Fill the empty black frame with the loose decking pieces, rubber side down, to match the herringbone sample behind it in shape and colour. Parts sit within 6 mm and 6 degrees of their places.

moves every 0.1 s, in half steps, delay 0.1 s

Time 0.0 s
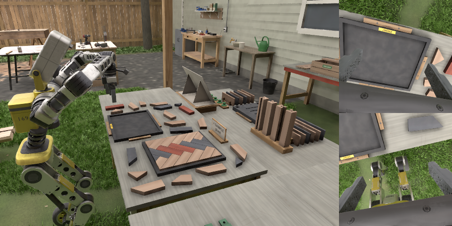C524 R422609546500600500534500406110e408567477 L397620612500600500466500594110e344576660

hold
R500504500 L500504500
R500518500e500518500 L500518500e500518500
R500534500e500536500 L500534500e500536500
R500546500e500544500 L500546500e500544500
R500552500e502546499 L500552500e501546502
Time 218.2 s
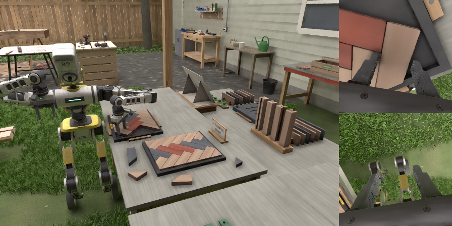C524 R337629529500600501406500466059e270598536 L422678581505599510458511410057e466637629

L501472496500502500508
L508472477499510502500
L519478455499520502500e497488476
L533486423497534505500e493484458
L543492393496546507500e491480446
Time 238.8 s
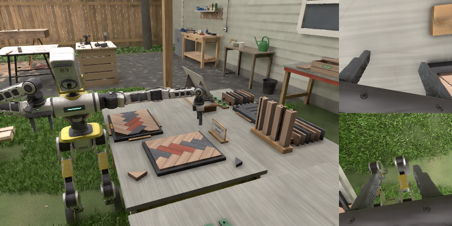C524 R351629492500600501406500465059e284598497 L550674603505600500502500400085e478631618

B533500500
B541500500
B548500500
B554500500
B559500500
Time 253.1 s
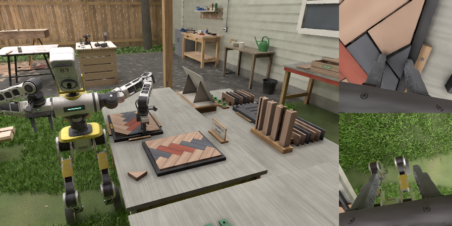C524 R351629493500600501406500465059e283598499 L456678582495599514534515407033e462610645

L500500500
hold
L500492500
L500478500
L501470487500502500522
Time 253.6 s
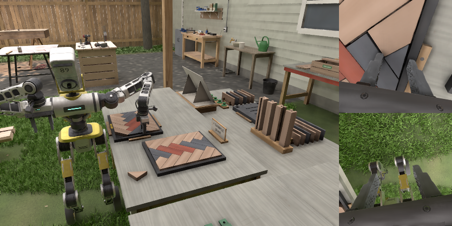C524 R351629493500600501406500465059e283598499 L456677582494599514534515407043e461610645

L501470466
L502478441498504499500
L503486420496506499500
L504492410496506499500
L503498406496506501500
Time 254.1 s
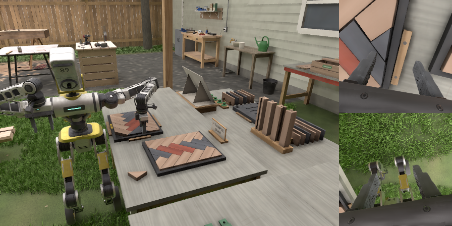C524 R351629493500600501406500465059e283598499 L457670567496599512530513406065e474626628

L503502406496508501500e532606381
L504502401496508499500e515560382
L504500387495508497500e507524384
L505500374493510498500e499506384
L504500370493510498500e490488389
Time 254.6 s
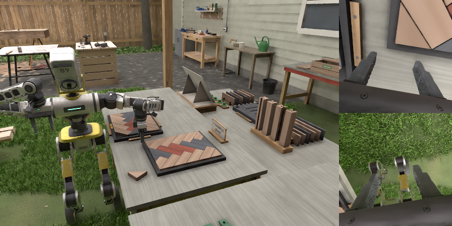C524 R351629493500600501406500465059e283598499 L458670538496600509524510403065e478642595

L504502370493510498500e484470397
L506502370493510498500e479452402
L508502369493510498500e472448406
Re502500499 L509500369491510496500e458458402
L508504371491510496500e446474401
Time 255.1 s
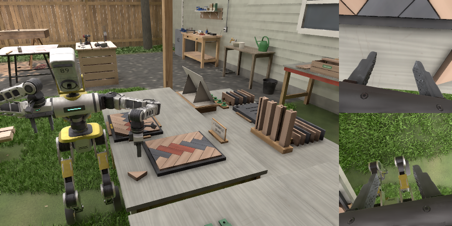C524 R351629493500600501406500465059e283598499 L459670502498600505514505401065e470631566

L507518384493510498500
L506528403493508498500
L504530432
L505526459496502499500
L505516482496502499500
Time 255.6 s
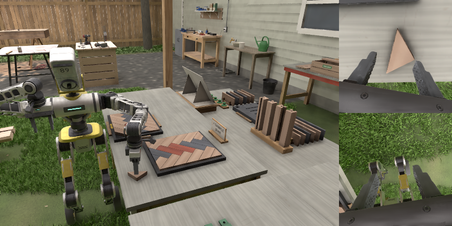C524 R351629493500600501406500465059e283598499 L459676477499600501508501400065e455631547

L503506495
hold
hold
L500516500
L500528500
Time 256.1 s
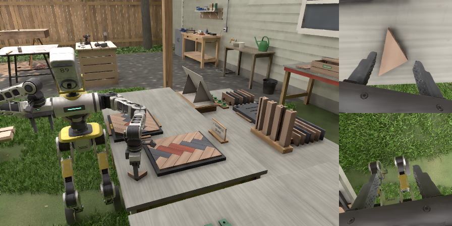C524 R351629493500600501406500465059e283598499 L460677476500600500507500400065e456632547

L500522500502502499500
L500506500500502500460
L500500500500500500460
L500500500500500500460
L500500500500500500490
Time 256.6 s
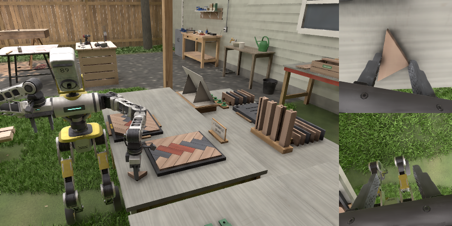C524 R351629493500600501406500465059e283598499 L460681476500600500507500400048e456633547

L500496500500500500490
L500478500500500500490
L499456502
L491448519500504500500
L482452540502508499500
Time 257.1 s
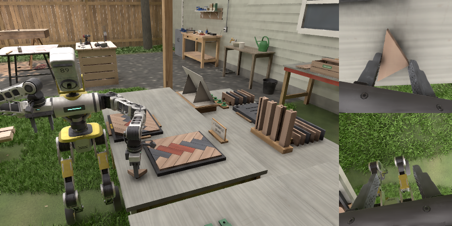C524 R351629493500600501406500465059e283598499 L459675476500600500506500400047e457629549

L469464567504514499500
L458478590506520498500
L452490604506522498500e552496575
L447498610506522500500e546492577
L446500614509524502500e536494569
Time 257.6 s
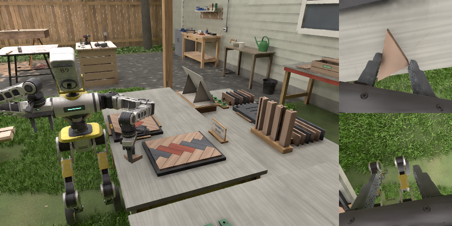C524 R351629493500600501406500465059e283598499 L449668499503600502490502401047e470628566

L448500614509524502500
L448502614508524500500
L446500612506524500500
L452504603507522502500
L458510590507520502500
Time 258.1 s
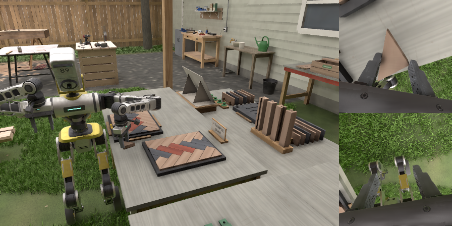C524 R351629493500600501406500465059e283598499 L435668529504600506468508406047e477628582

L469512567506514500500
L479512543504508501500
L489508522502504501500
hold
hold
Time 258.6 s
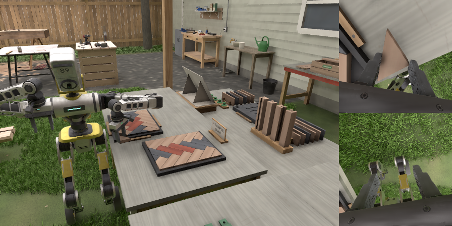C524 R351629493500600501406500465059e283598499 L429670543505599509459510409047e478629587

hold
B493500500
B479500499
B464500499
B454500498
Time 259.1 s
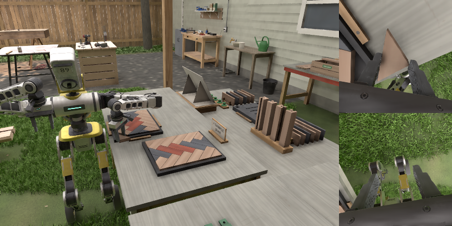C524 R348629501500600501406500465059e280598507 L426670550504599510459511410047e475629594

B451500498
B457500499
B470500499
B488500499
hold
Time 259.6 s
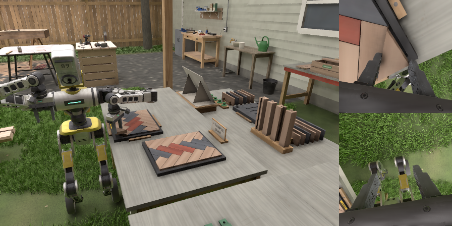C524 R341629520500600500406500465059e273598526 L419670569505599509458510410047e468629612

hold
hold
hold
hold
L499504502
L497508505500502500500
